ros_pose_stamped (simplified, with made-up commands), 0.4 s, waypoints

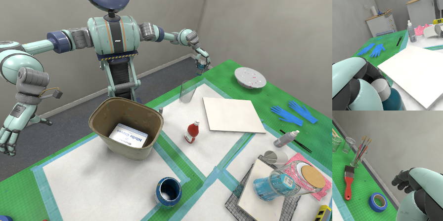R 664 -454 1120, 11 -12 -99, 70 -69 16, 96, tips 15 -25 115, 21 119 116, 4 120 117, -12 120 114. L 369 543 1022, 29 -6 -95, -67 -73 -16, 42, tips 15 -19 124, 21 -75 125, 4 -76 125, -12 -70 122. Camera 1086 -181 1661, -52 35 -78, 43 89 11
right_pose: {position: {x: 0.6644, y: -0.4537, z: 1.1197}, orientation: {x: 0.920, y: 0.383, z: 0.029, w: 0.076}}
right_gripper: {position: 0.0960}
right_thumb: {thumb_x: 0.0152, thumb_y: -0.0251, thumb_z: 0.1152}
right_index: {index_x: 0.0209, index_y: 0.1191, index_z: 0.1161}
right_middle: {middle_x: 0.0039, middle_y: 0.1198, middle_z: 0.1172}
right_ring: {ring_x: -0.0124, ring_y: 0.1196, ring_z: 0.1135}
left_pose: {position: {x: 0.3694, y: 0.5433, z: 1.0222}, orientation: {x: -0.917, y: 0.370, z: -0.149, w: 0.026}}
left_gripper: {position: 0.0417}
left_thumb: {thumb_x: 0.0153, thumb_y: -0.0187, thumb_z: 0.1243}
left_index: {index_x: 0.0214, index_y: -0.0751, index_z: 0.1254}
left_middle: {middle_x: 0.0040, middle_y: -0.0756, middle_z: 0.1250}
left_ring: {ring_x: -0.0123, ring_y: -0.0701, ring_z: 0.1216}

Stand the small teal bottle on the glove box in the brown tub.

right_pose: {position: {x: 0.6645, y: -0.4538, z: 1.1201}, orientation: {x: 0.920, y: 0.383, z: 0.029, w: 0.076}}
right_gripper: {position: 0.0957}
right_thumb: {thumb_x: 0.0153, thumb_y: -0.0253, thumb_z: 0.1151}
right_index: {index_x: 0.0210, index_y: 0.1191, index_z: 0.1161}
right_middle: {middle_x: 0.0040, middle_y: 0.1201, middle_z: 0.1168}
right_ring: {ring_x: -0.0123, ring_y: 0.1196, ring_z: 0.1135}
left_pose: {position: {x: 0.3875, y: 0.5097, z: 1.1142}, orientation: {x: -0.914, y: 0.376, z: -0.149, w: 0.022}}
left_gripper: {position: 0.0267}
left_thumb: {thumb_x: 0.0162, thumb_y: -0.0315, thumb_z: 0.1221}
left_index: {index_x: 0.0210, index_y: -0.0669, index_z: 0.1242}
left_middle: {middle_x: 0.0041, middle_y: -0.0716, middle_z: 0.1248}
